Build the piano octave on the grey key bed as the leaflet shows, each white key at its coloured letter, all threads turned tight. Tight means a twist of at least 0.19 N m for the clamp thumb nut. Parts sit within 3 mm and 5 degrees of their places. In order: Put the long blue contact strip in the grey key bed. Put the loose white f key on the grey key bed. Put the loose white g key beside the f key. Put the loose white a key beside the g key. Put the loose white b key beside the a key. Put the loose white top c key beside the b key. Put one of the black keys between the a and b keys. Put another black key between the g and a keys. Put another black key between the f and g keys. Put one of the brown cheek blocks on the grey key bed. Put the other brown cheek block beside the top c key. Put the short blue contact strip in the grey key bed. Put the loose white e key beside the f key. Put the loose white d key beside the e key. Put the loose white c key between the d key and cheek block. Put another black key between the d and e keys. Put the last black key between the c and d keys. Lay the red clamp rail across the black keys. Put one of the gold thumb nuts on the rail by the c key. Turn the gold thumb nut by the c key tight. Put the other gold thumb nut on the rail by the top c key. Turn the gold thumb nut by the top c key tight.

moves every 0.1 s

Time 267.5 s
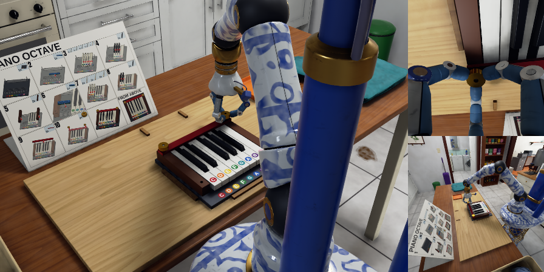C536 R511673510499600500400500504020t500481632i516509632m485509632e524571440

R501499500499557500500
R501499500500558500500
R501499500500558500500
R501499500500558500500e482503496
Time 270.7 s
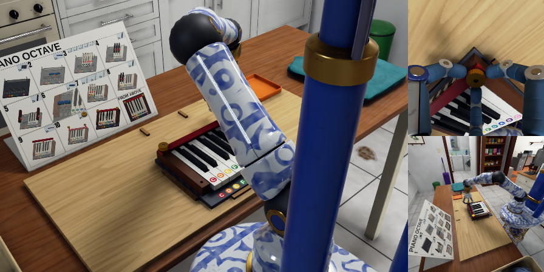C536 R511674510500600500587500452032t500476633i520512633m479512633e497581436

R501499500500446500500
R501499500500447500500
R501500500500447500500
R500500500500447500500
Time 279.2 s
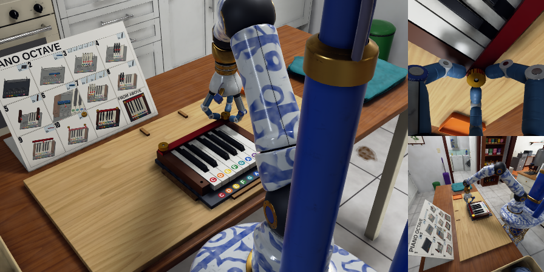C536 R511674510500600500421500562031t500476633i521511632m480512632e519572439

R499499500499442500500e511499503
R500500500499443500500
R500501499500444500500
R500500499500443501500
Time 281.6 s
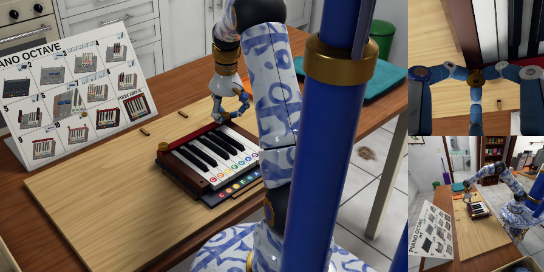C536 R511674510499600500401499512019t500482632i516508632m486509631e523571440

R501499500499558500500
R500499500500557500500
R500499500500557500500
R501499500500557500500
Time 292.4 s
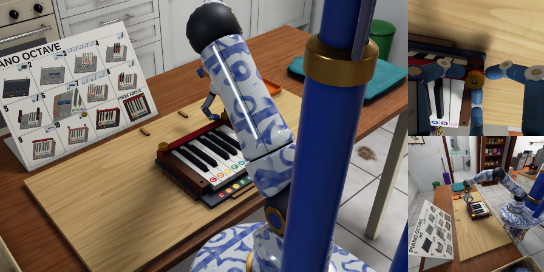C536 R511674511499600500593501536033t500474632i520512632m479513632e504577437

hold
Rt500501500
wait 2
R500493500
R501486499
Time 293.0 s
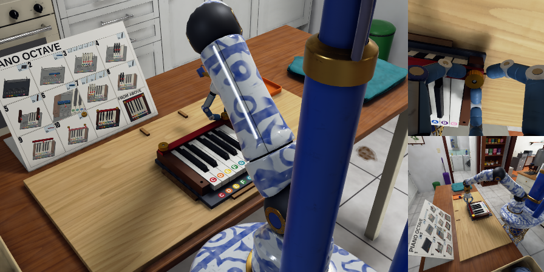C536 R511674511499600500593501536033t500476633i521513633m478513633e504577437

R503478499
R506471499500499500500t500497500i503501500m498501500
R514464498500497500500t500492501i507504501m493504501
R523460496500496500500t500489505i512507507m488507507
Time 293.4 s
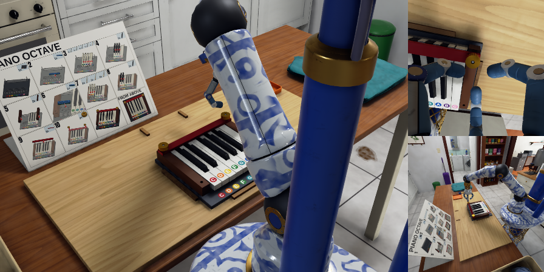C536 R515661510499600501592501538038t500473633i523514633m477514633e507571433

R534461494499494500500t500487510i512507510m489506509
R544466492499491499500m492505508
R552475491499490499500
R555482491499490500500t500497501
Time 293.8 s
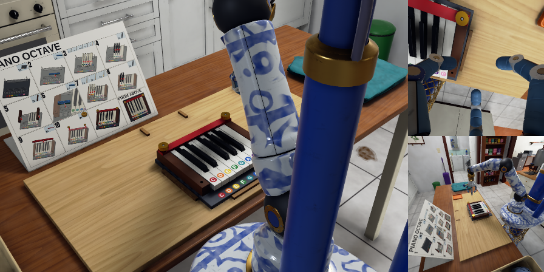C536 R533646506499600500587500549065t500460643i535521642m465520642e517564428

R552489492500491500500
R547494492500492499500t500500499
R539497493500493499500
R531499495499494499500t500501500
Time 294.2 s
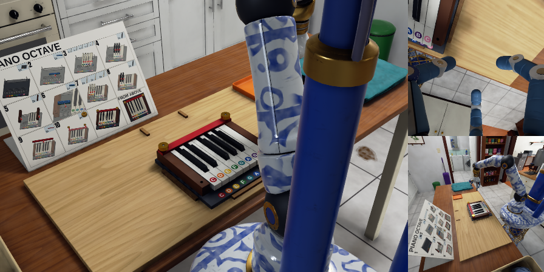C536 R552643502499600500581500559066t500459643i535521643m465521643e526561428

R521501496499496499500
R512503498500498500500
R505502499500499500500
R502501500
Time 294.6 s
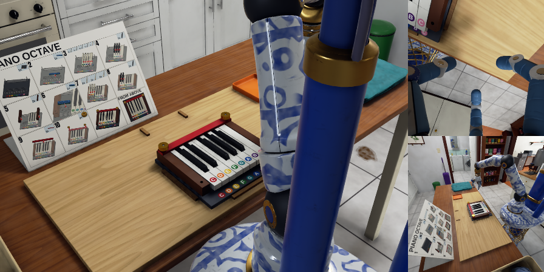C536 R560643501499600500577501563065t500460643i535521643m465521643e528561428

hold
hold
hold
hold
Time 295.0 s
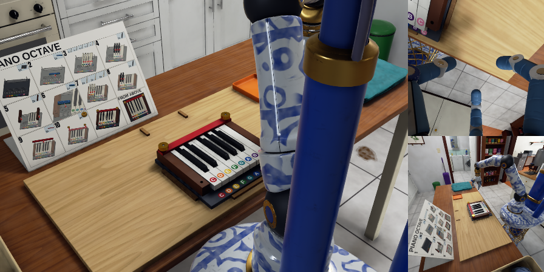C536 R560644501500600500577501563065t500460643i535521643m465521643e528561429

hold
hold
hold
hold
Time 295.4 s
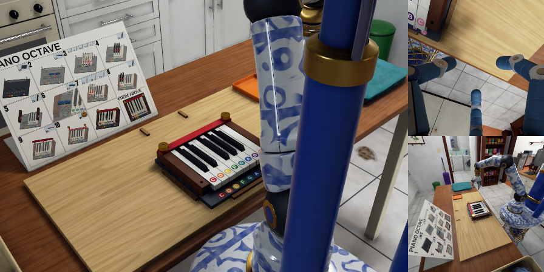C536 R560644501500600500577501563065t500460643i535521643m465521643e528561429

done
